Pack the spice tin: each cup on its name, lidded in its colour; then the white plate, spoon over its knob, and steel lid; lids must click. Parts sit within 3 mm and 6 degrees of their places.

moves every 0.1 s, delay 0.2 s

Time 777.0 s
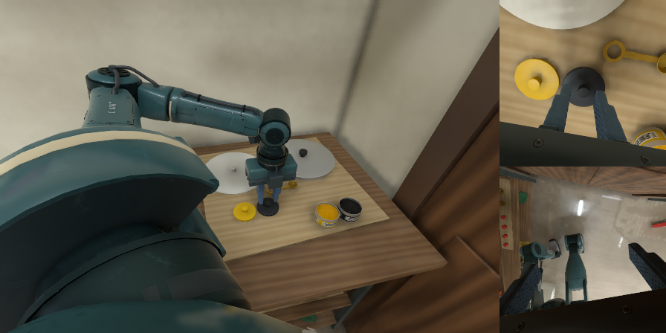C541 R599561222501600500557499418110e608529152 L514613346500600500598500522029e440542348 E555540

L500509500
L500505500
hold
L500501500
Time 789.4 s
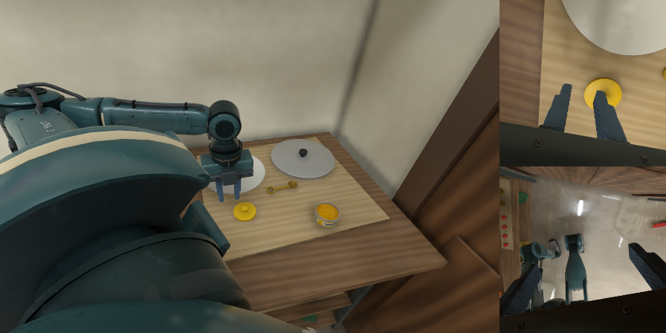C541 R599561222501600500557499418110e608529152 L494609343499600499598501522029e419543333 E555540

L512507497
L505503499501500500500
L501501500
hold
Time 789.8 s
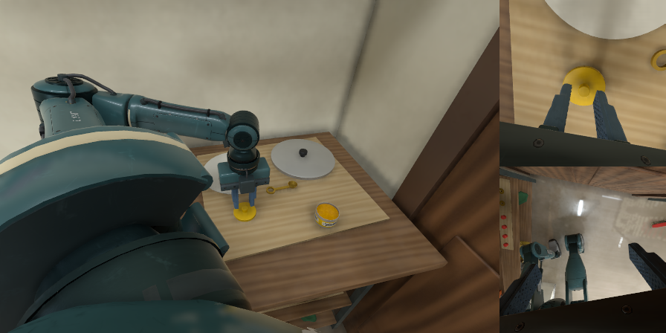C541 R599561222501600500557499418110e608529152 L498611342500600500598500522029e425542338 E555540

hold
L500507499
L500513499
L500513500
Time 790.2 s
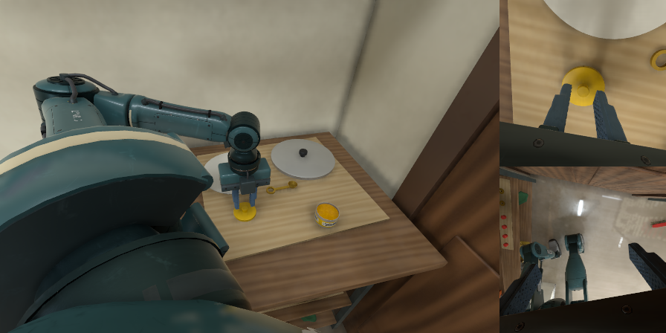C541 R599561222501600500557499418110e608529152 L498613342499600500598501522029e425542339 E555540

L500509500
L500505500
hold
hold
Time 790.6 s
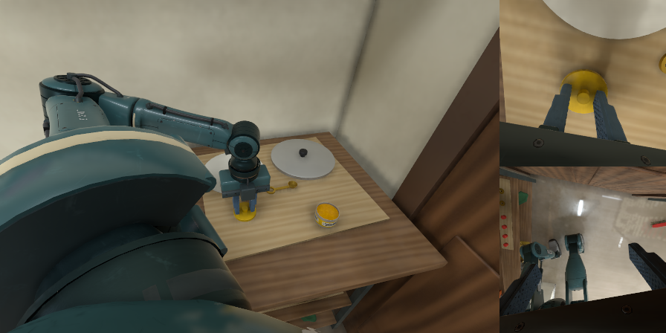C541 R599561222501600500557499418110e608529152 L498617342500600500598500522029e426542340 E555540

L500501501500500500471
hold
hold
hold
hold
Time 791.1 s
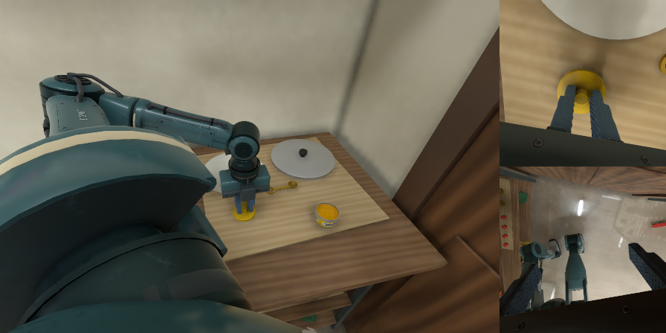C541 R599561222501600500557499418110e608529152 L498616342500600500598500522014e426542340 E555540

hold
L500495500
L500485500
L508477500
L521475499
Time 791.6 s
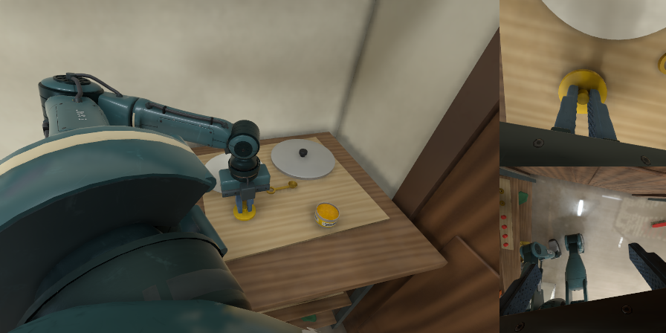C541 R599561222501600500557499418110e608529152 L498612342500600500598500522014e425542339 E555540

L536478499
L547482499
L553486499e553490526
L555489499500500499500e555488521
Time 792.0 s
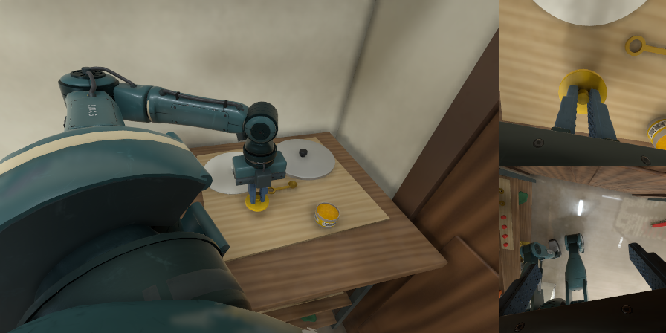C541 R599561222501600500557499418110e608530152 L515604341499600500598501522014e438541347 E555540

L554493499e555489516
L551495499
L545497499
L537500499
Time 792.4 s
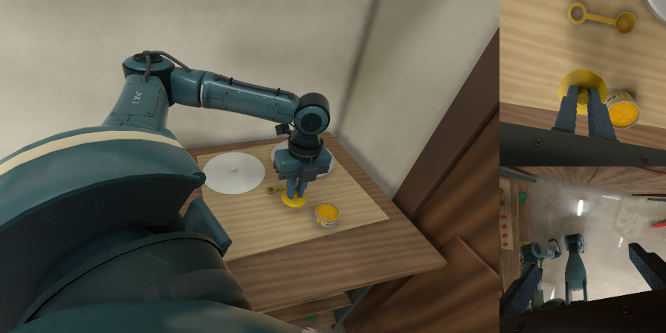C541 R599561222501600500557499418110e608529152 L537601341500600500598500522014e461536354 E555540

L529503499
L521505500
L512505500
hold
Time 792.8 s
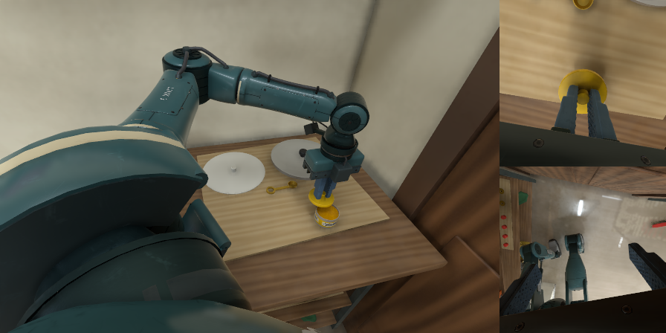C541 R599561222501600500557499418110e608529152 L547602341500600499598500522014e475536355 E555540

hold
hold
hold
L503502491
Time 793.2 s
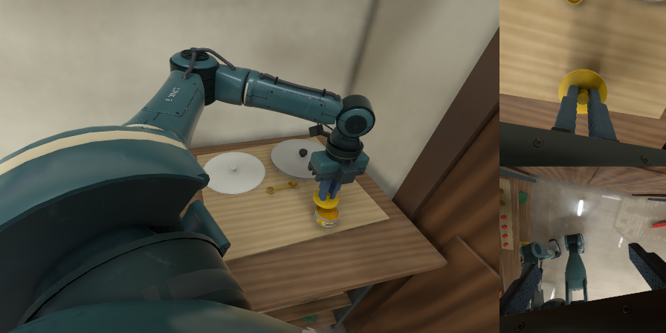C541 R599561222501600500557499418110e608529152 L548602341500600500598500522014e476536355 E555540

L504506483
L504508485
L501509493
L500508499
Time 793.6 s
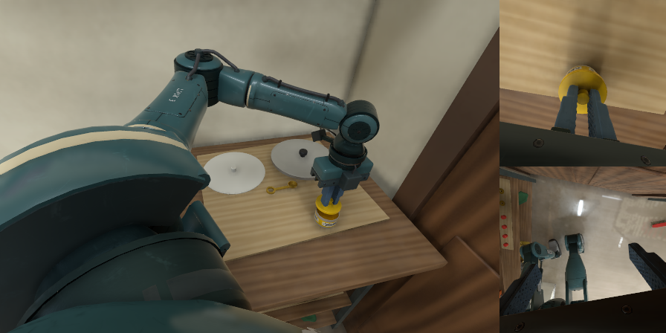C541 R599561222501600500557499418110e608529152 L550604336500600500598500522014e478537355 E555540

L500507500
L500506500
L500507500
L500508500e501500500
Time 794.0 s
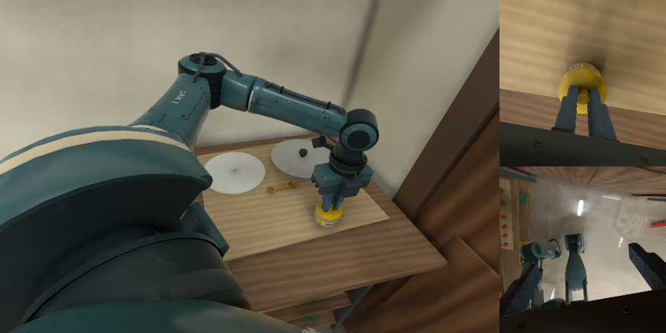C541 R599561222501600500557499418110e608529152 L550607336500600500598500522014e479538355 E555540

L500508500e501499500
L500509500
L500508500500501500500
hold
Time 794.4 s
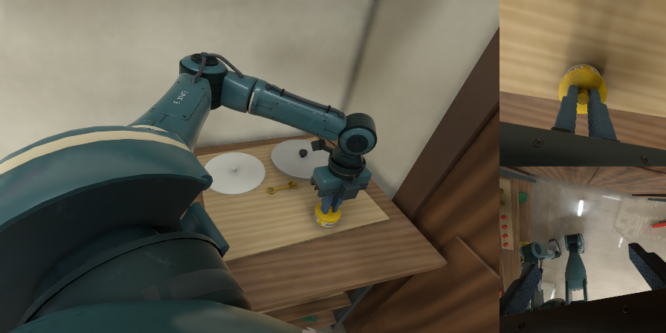C541 R599561222501600500557499418110e609530152 L550609336500600500598500522014e480538355 E555540

L500508500500500500500
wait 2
L500497500
L499486500
L499471500
